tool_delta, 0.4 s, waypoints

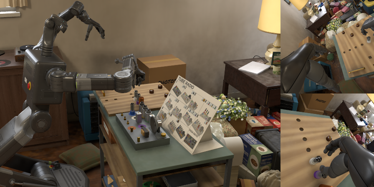R -22 875 2195, -1 100 -1, 51 1 86, 36, tips 15 21 124, 24 72 126, 6 72 125, -10 40 66, -21 39 60. L -290 602 2332, 0 100 0, -88 0 -47, 96, tips 15 12 123, 21 -106 124, 4 -106 125, -13 -107 122, -28 -104 102. Base. Camera 1006, 0 39 92, 100 -1 0

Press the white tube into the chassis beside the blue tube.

R505509520499500500499t500500500i500500500m500500500r500500500l501500500 L500500500 B500500500
